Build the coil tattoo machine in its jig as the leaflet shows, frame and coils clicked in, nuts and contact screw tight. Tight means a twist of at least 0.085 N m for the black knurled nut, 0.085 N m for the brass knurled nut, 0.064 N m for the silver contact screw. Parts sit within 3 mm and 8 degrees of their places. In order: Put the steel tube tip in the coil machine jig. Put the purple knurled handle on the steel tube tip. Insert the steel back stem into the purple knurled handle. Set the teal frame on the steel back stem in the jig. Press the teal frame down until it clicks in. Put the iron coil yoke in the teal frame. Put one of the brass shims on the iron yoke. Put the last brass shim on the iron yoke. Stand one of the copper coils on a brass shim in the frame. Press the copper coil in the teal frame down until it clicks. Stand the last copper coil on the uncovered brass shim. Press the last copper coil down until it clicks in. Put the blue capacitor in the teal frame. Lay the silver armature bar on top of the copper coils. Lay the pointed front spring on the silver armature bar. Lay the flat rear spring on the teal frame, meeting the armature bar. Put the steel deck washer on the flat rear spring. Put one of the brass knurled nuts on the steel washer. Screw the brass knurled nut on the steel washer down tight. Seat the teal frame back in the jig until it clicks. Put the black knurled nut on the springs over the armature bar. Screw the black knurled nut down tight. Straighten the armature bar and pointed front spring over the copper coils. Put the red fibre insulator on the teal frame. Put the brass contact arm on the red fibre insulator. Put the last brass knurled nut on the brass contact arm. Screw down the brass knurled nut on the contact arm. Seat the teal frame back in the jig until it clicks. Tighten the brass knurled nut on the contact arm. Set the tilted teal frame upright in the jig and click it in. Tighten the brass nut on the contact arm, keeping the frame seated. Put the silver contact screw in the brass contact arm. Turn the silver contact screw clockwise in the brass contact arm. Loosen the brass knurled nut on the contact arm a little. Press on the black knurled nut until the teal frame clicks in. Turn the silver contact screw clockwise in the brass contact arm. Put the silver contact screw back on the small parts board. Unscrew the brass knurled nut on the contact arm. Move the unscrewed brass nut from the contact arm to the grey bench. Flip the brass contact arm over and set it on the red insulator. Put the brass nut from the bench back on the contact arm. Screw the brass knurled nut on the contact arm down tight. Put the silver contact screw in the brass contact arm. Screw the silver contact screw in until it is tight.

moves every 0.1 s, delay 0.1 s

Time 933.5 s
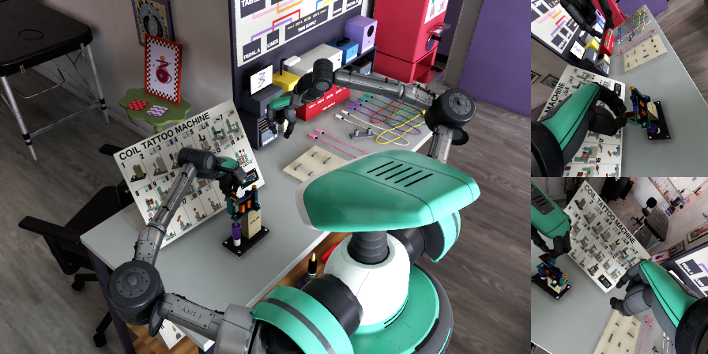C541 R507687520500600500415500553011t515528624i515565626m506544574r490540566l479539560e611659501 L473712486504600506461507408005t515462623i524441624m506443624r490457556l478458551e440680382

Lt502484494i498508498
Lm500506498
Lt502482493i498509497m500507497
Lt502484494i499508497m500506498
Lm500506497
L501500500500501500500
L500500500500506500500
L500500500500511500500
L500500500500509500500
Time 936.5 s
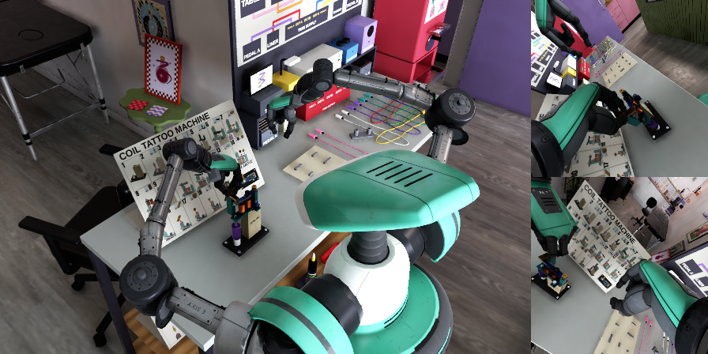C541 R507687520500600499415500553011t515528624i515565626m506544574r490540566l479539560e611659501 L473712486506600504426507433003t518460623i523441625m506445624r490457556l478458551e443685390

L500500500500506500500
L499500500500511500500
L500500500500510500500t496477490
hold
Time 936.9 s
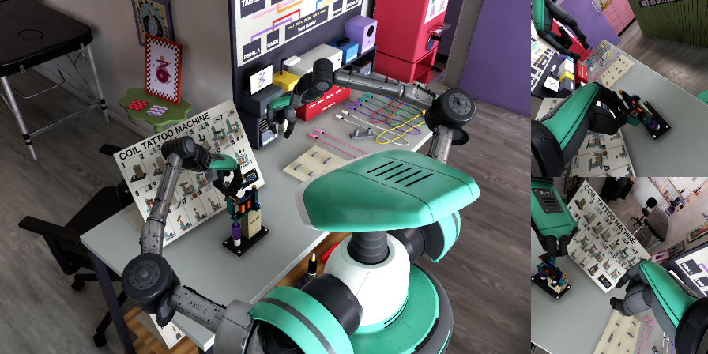C541 R507687520500600500415500553011t515528624i515565626m506544574r490540566l479539560e611659501 L473712486506600504421507439002t518460623i523440625m506445624r490457556l478458551e444686392

Lm500506497
hold
hold
L500500500500506500500e503496506
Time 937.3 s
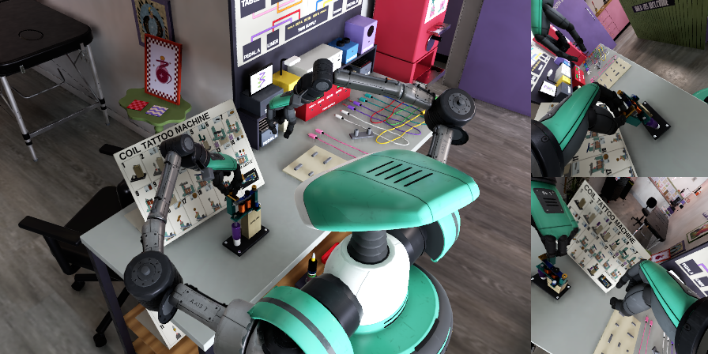C541 R507687520500600499415500553011t515528624i515565626m506544574r490540566l479539560e611659501 L472712486507600503419507442002t514460623i523440625m506446623r490457556l478458551e444686393

L500500500500511500500
L500500501500510500500i497517493m500505498
hold
Lt506479490i497520492
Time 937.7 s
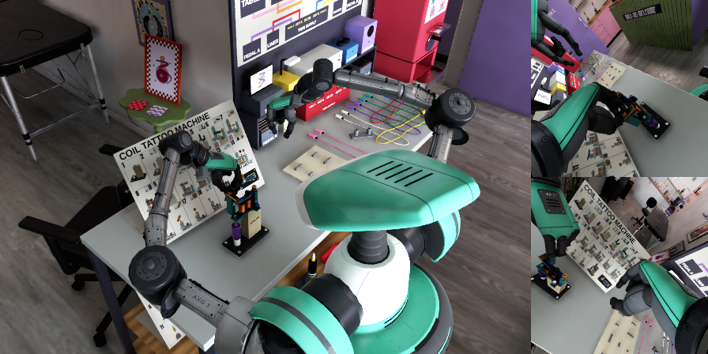C541 R507688520500600499415500553011t515528624i515565626m506544574r490540566l479539560e611659501 L472712487507600503413508451000t508456621i523440625m506448623r490457556l478458551e446685396

L499499498t511483492i498515494m500507496
Lt511487494i498513495m499513493
Lt507490496i500501500m499514493
Lt506496499i500497502m498510495r500500501l501501501
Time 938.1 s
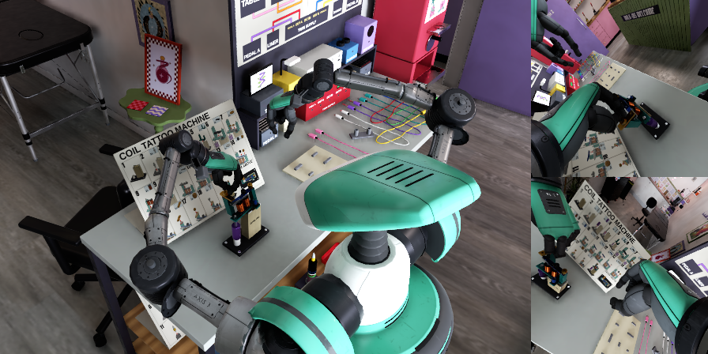C541 R507687520500600500415500553011t515528624i515565626m506544574r490540566l479539560e611659501 L472712486507600503413507451000t510448618i521453621m507442626r490457556l478458551e446685396

Lt505511503i501489503m499500498r500503503l501502503
Lt504523505i502482504m500493499r500503506l501503506
Lt504524506i502482504m500491500r500502508l501502506
Lt502518504i501489502l500501505
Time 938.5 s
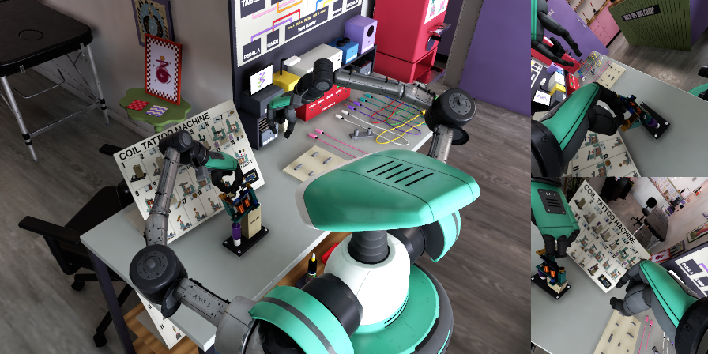C541 R507687520500600499415500553011t515528624i515565626m506544574r490540566l479539560e611659501 L472712487507600503413507451007t514461622i523440624m507438624r490460561l479461556e446685396

Lt501509501r500499503
Lt500503500r500499502
Lt500501500r500500501
hold
hold
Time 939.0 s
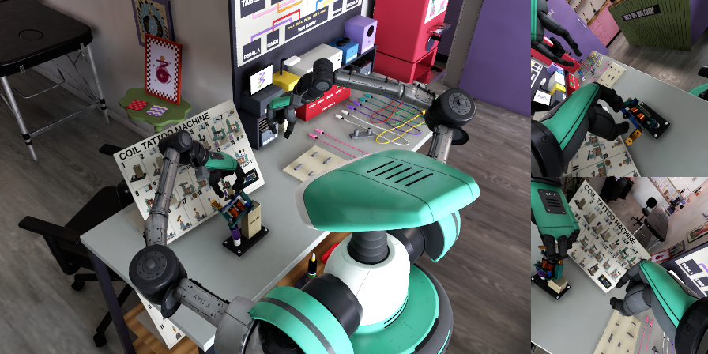C541 R507687520500600499415500553011t515528624i515565626m506544574r490540566l479539560e611659501 L472712487507600503413507451026t515474624i524433626m506433625r490460566l479461559e446685396

hold
Rt500496500i500504500 L500496500
R499501499 L500492500
R493506495497503500500t500497500 L501488500
R487511489494505499500 L500487499
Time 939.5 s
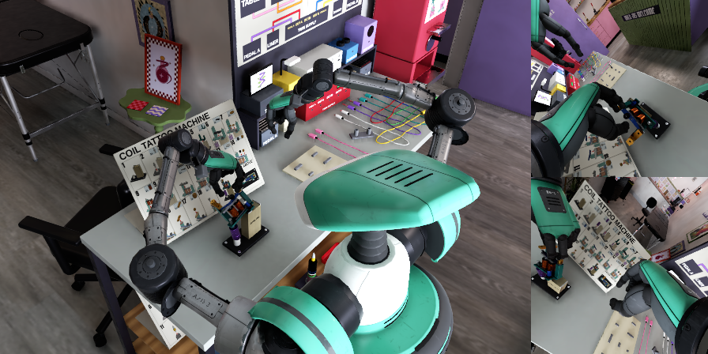C541 R507688520500600499415500553015t515526624i515568626m506544575r490540566l479539560e611659501 L472711487507600503413507451026t515474624i524433626m506433625r490460566l479461559e446684396

R482515486492507498500 L498481497
R480516485491507498500 L494478494
R480517484491507499500 L488480487
R480517484491507499500 L482487480
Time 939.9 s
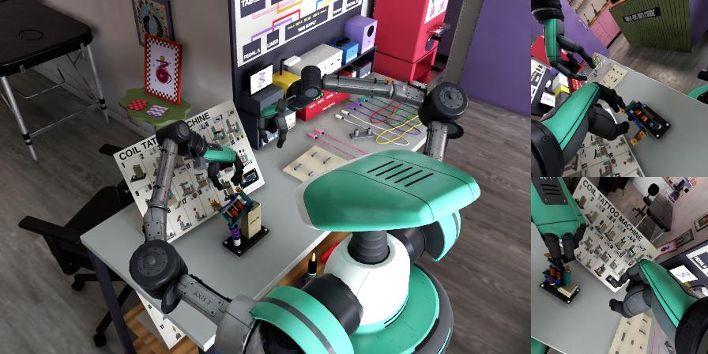C541 R501693515501599489420507559016t515525624i515569626m506544575r490540566l479539560e605654502 L471704486507600503413507451026t515474624i524433626m506433625r490460566l479461559e447681397

R480517484491508499500 L479492475e488497478
R480516484491508499500 L478494474
R480517484491508499500 L477494475
R480516485491507499500 L480494478
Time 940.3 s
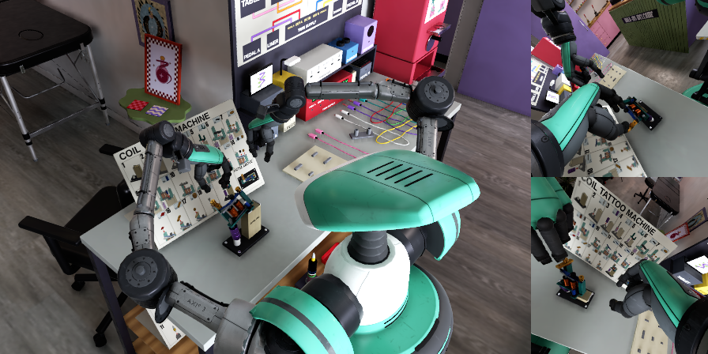C541 R493700508501597477427517566016t515525624i515569626m506544575r490540566l479539560e596651502 L464699477507600503413507451026t515474624i524433626m506433625r490460566l479461559e442680389

R481517485491507499500 L487496486
R481517485491507499500
R483515486491507499500
R485513488493506499500
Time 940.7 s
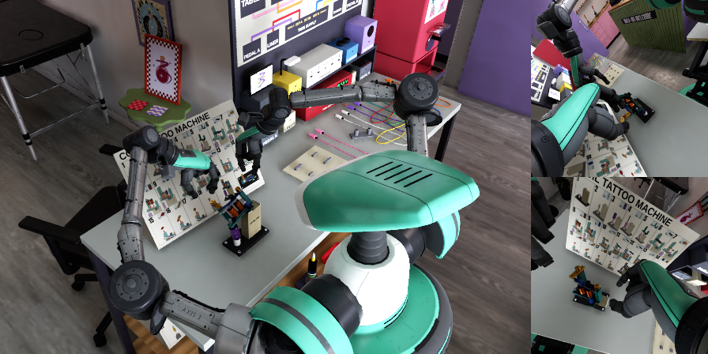C541 R484707501500593463435528571016t515525624i515569626m506544575r490540566l479539560e585649502 L458698471507600503413508451026t515474624i524433626m506433625r490460566l479461559e440681384

R491508493496504500500
hold
hold
hold
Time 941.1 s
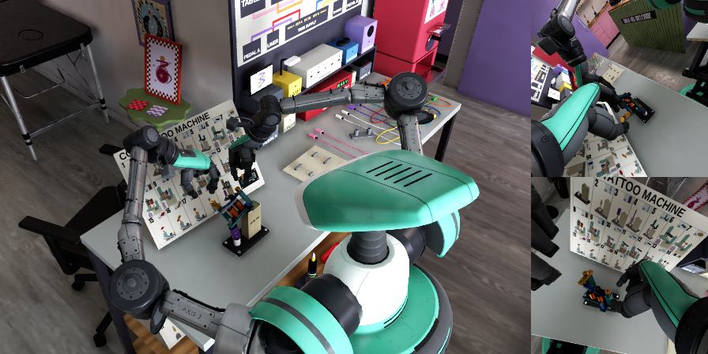C541 R480710498498591458438532572016t515525624i515569626m506544575r490540566l479539560e582649502 L458698471507600503413508451026t515474624i524433626m506433625r490460566l479461559e440681384

hold
R500508498499502499500
R501516496499504498500
R501518494e495504502
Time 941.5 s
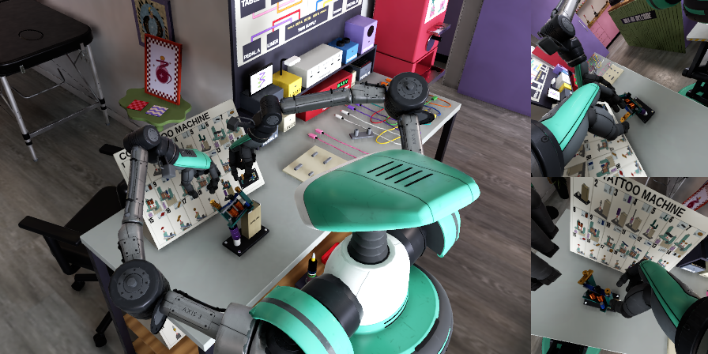C541 R481712498498591458440533573016t515525624i515569626m506544575r490540566l479539560e582649503 L458698471507600503413507451026t515474624i524433626m506433625r490460566l479461559e440681384

R500514494500502499500
R500512494
R500511494
R501508496
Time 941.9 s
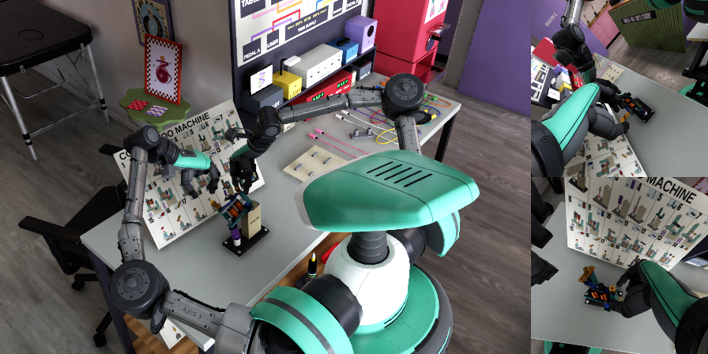C541 R481718496499591458442534574016t515525624i515569626m506544575r490540566l479539560e580650503 L458698471507600503413507451026t515474624i524433626m506433625r490460566l479461559e440681384

hold
hold
R500499500t500504500i500496500
Rt500506500i500494500
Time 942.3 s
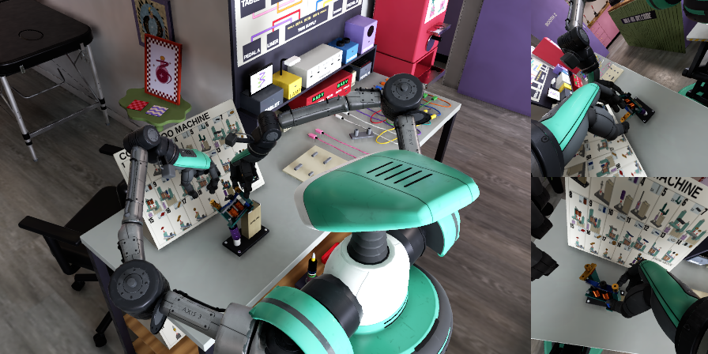C541 R481720494499591458442534574016t515525624i515569626m506544575r490540566l479539560e580650503 L458698471507600503413507451026t515474624i524433626m506433625r490460566l479461559e440681384

Ri500493500
Rt500505500i500493500
Rt500504500i500493500
Rt500504500i501493500
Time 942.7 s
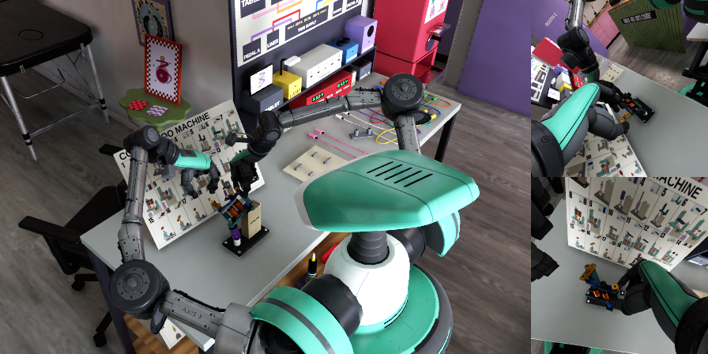C541 R481720494498591458442534574007t515531624i516562626m506544575r490540566l479539560e580650503 L458698471507600503413507451026t515474624i524433626m506433625r490460566l479461559e440681384

Rt500502499i500497499
Rt501508498i501493498m500500499r500500499l500500499
Rt502513496i502490496m500500497r500500497l501500497
Rt503516495i502488495
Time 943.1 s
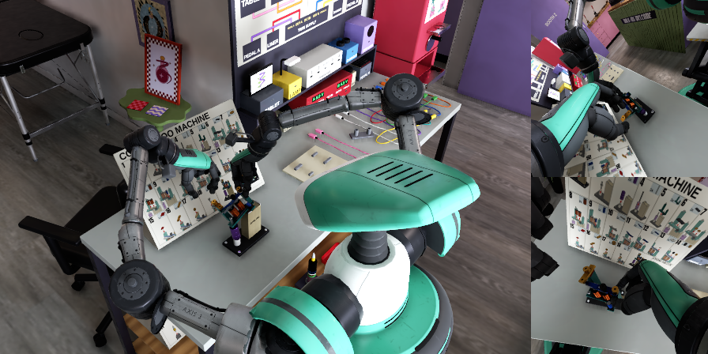C541 R481719494498591458442534574005t514530625i516558626m506544574r490540565l478539560e580650503 L458698471507600503413507451026t515474624i524433626m506433625r490460566l479461559e440681384

Rm500500497r500500497l501501497
Rt503514496m500500497r500500497l501501497
Rm500500497
Rm500500497r500500497l500500498
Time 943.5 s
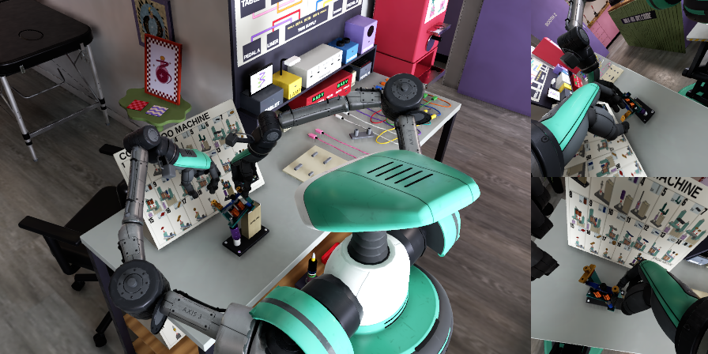C541 R481720494499591458442534574004t514531624i516557625m506544571r490540562l479540556e580650503 L458698471507600503413507451026t515474624i524433626m506433625r490460566l479461559e440681384

hold
Ri502489496m500500497r500501497l500500498
hold
hold
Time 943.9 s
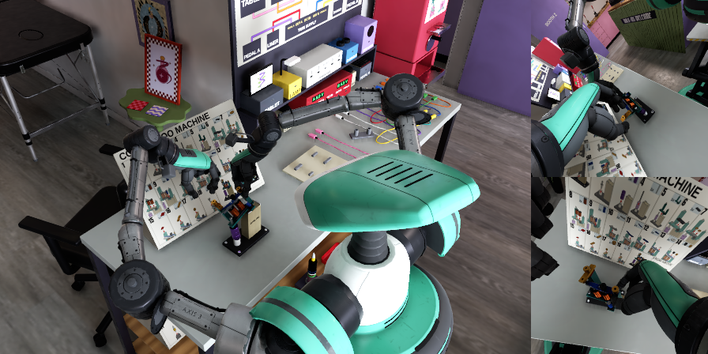C541 R481720494499591458442534574004t515531624i516557625m506544568r490540559l479540553e580650503 L458698471507600503413507451026t515474624i524433626m506433625r490460566l479461559e440681384

Rm500500497r499501499l500501499
hold
hold
Rm500501498r500501499l500501499
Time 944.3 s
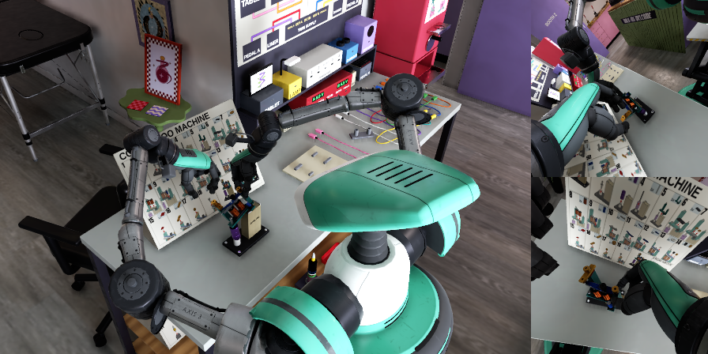C541 R481720494499591458442534574004t515531624i516557625m506544564r490542557l478541552e580650503 L458698471507600503413507451026t515474624i524433626m506433625r490460566l479461559e440681384

hold
hold
hold
hold
hold
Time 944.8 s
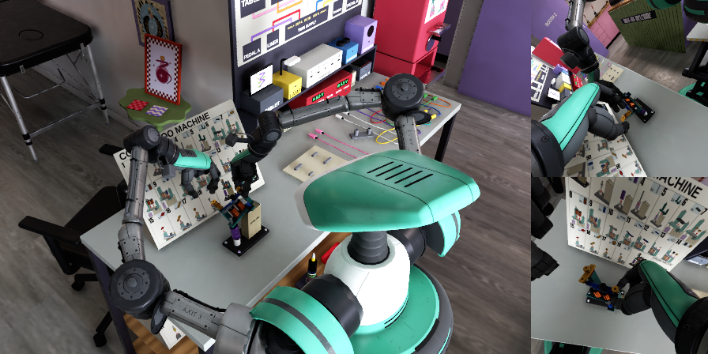C541 R481720494499591458442534574005t515531624i516557625m506545562r490542556l478541551e580650503 L458698471507600503413507451026t515474624i524433626m506433625r490460566l479461559e440681384

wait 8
Rt504514496i502490497r500501500
hold
Rt504520493i502486494
R499499501500499501500t504521493i502484494
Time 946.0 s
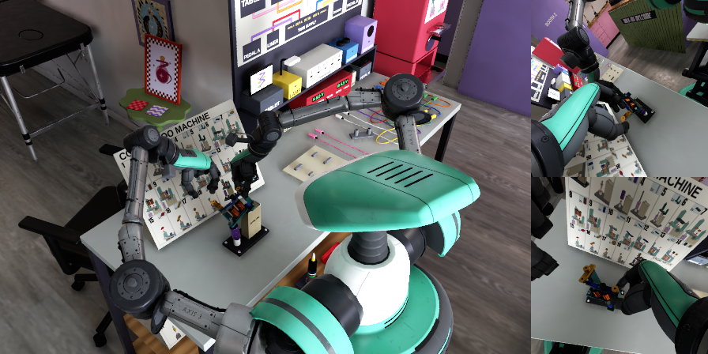C541 R481720494499591458442534574005t515531624i517557626m506545562r490543556l478541551e580650503 L458698471507600503413507451026t515474624i524433626m506433625r490460566l479461559e440681384

R500499501
R500499501500499501500t504520493
R500500501501499502500
R501500501
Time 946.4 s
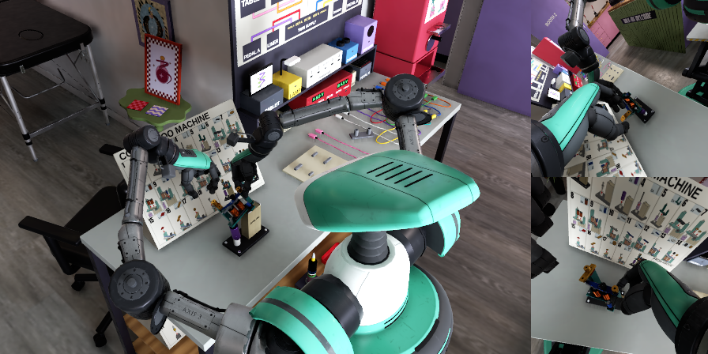C541 R481720494498591458441533573004t516532624i516557626m506545562r490543556l478541551e581650503 L458698471507600503413507451026t515474624i524433626m506433625r490460566l479461559e440681384

hold
R501499501500499501500
R501499500
R502499500501499502500
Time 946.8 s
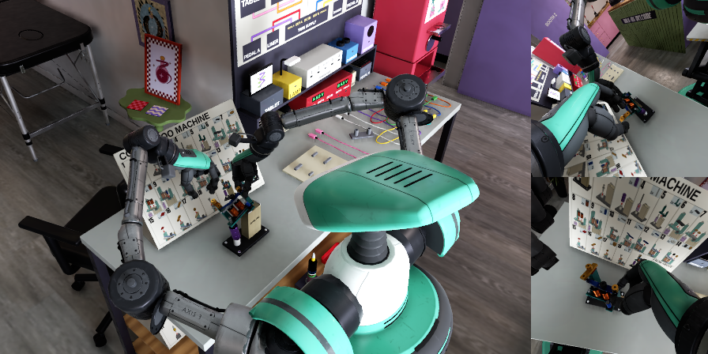C541 R482720495497591458439531573004t517532624i516558626m506545562r490543556l478541551e582651504 L458698471507600503413508451026t515474624i524433626m506433625r490460566l479461559e440681384

R502499501501499502500
Rt501519493i503483493
R502500500500499501500
R502500500500499501500
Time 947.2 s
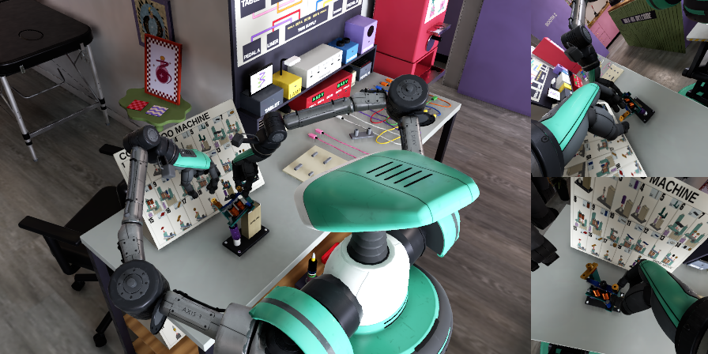C541 R482720495495591459438529572004t517533624i517558626m506545562r490543556l478541551e584651504 L458698471507600503413507451026t515474624i524433626m506433625r490460566l479461559e440681384

R502499500500499501500
R502499501500499501500
R502499500500499502500
R502499500501499502500
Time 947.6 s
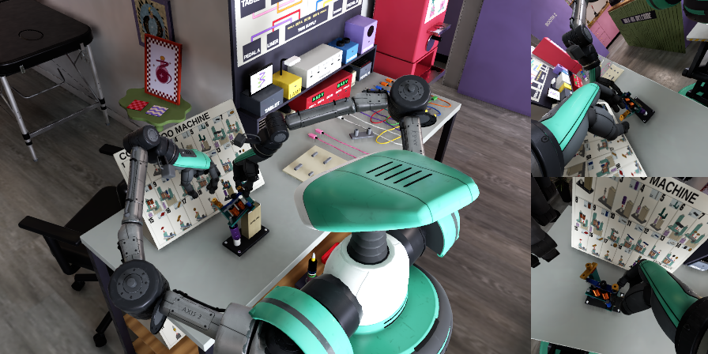C541 R482720495495591459436528572004t517533624i517558626m506545562r490543556l478541551e585651504 L458698471507600503413508451026t515474624i524433626m506433625r490460566l479461559e440681384

hold
R502499500500499501500
R502499500500499501500
R502500501500499502500
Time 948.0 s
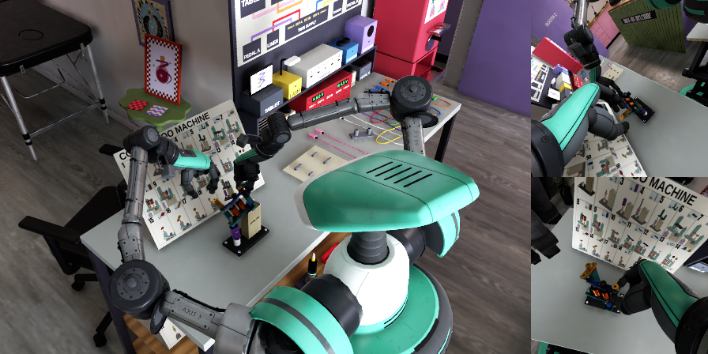C541 R483720495493591460435526571004t517533624i517558626m506545562r490543556l478541551e586652504 L458698471507600503413508451026t515474624i524433626m506433625r490460566l479461559e440681384

Rt500518494i502481493
hold
R501499500
hold
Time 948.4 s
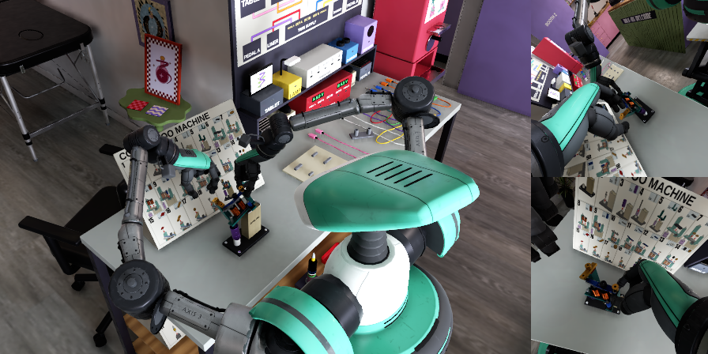C541 R483720495492591460434525571004t517533624i518558626m506545562r490543556l478541551e587653504 L458698471507600503413507451026t515474624i524433626m506433625r490460566l479461559e440681384

hold
hold
hold
hold
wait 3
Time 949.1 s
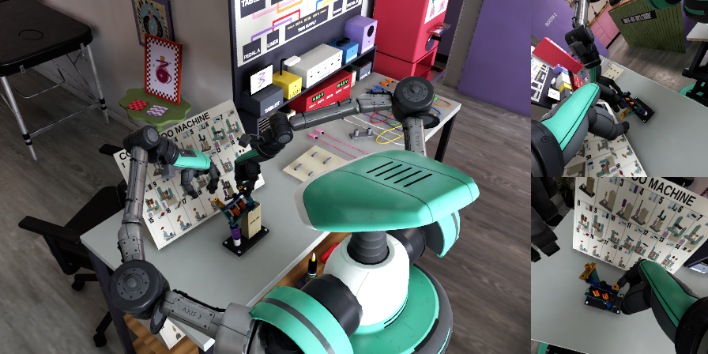C541 R483720495492591460434525571004t517533624i518558626m506545562r490543556l478541551e588653504 L458698471507600503413507451026t515474624i524433626m506433625r490460566l479461559e440681384

hold
hold
hold
hold
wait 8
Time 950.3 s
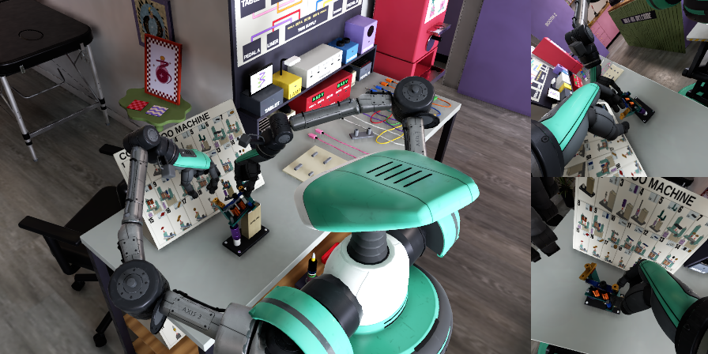C541 R483720495492591460434525571004t517533624i518558626m506545562r490543556l478541551e588653504 L458698471507600503413507451026t515474624i524433626m506433625r490460566l479461559e440681384

hold
hold
hold
hold
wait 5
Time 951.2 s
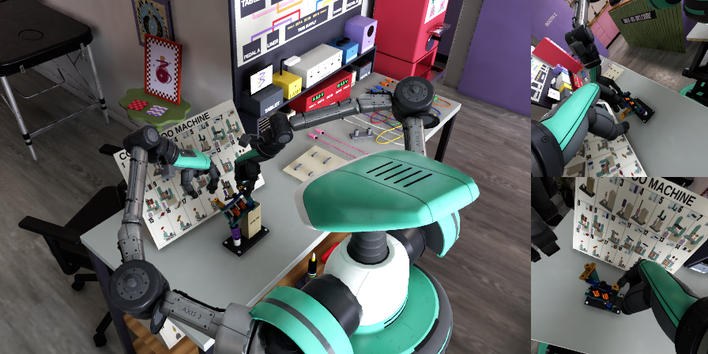C541 R483720495492591460434525571004t517533624i518558626m506545562r490543556l478541551e588653504 L458698471507600503413507451026t515474624i524433626m506433625r490460566l479461559e440681384

hold
hold
hold
hold
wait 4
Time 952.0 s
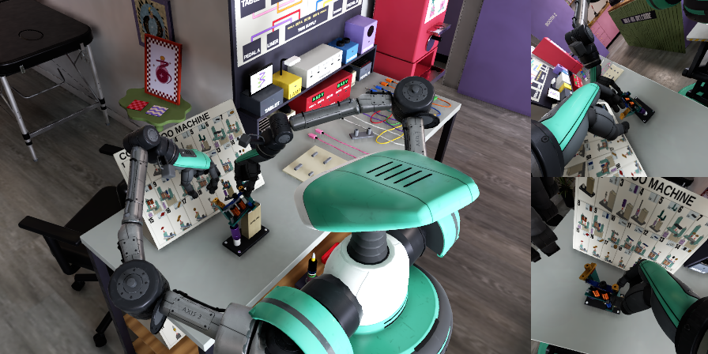C541 R483720495492591460434525571004t517533624i518558626m506545562r490543556l478541551e588653504 L458698471507600503413507451026t515474624i524433626m506433625r490460566l479461559e440681384

hold
hold
hold
hold
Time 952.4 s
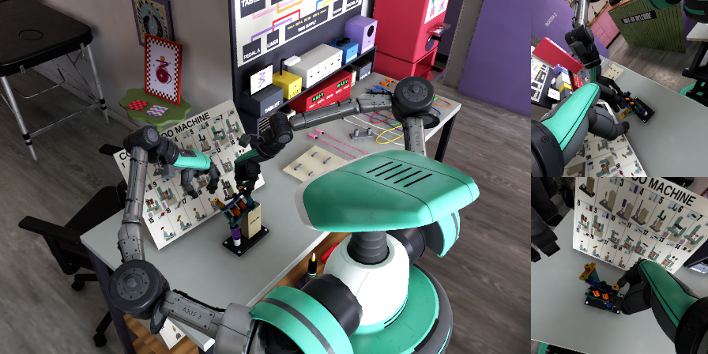C541 R483720495492591460434525571004t517533624i518558626m506545562r490543556l478541551e588653504 L458698471507600503413507451026t515474624i524433626m506433625r490460566l479461559e440681384

hold
hold
hold
hold
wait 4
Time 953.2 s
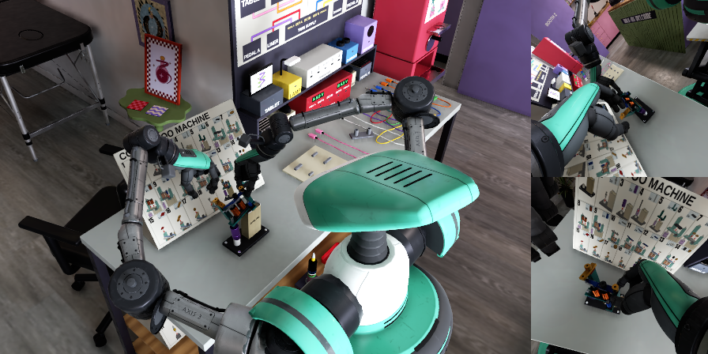C541 R483720495492591460434525571004t517533624i518558626m506545562r490543556l478541551e588653504 L458698471507600503413507451026t515474624i524433626m506433625r490460566l479461559e440681384

hold
hold
hold
Rt500517494i501480492
hold
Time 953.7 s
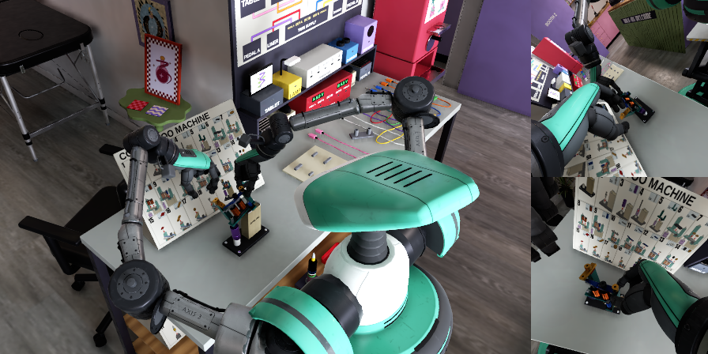C541 R483720495492591460434525571004t517533624i518558626m506545562r490543556l478541551e588653504 L458698471507600503413507451026t515474624i524433626m506433625r490460566l479461559e440681384

hold
hold
hold
hold
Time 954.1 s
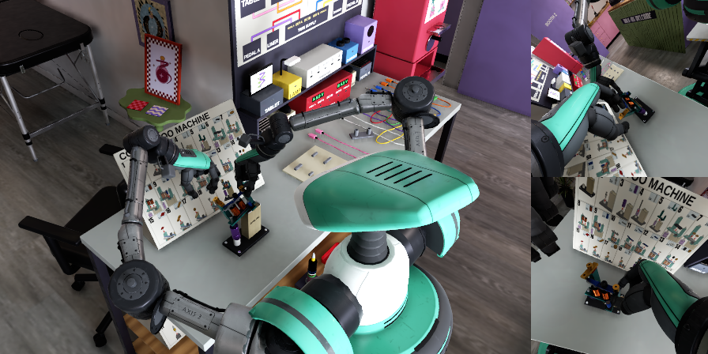C541 R483719495492591460434525571004t516533624i515558626m506545562r490543556l478541551e588653504 L458698471507600503413507451026t515474624i524433626m506433625r490460566l479461559e440681384

hold
hold
hold
hold
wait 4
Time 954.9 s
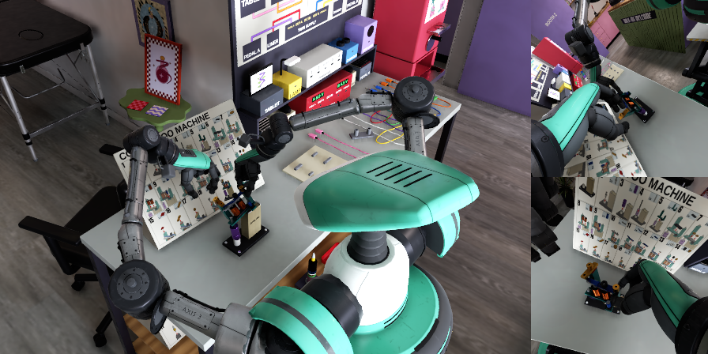C541 R483720495492591460434525571004t516533624i516558626m506545562r490543556l478541551e588653504 L458698471507600503413507451026t515474624i524433626m506433625r490460566l479461559e440681384

hold
hold
hold
hold
hold
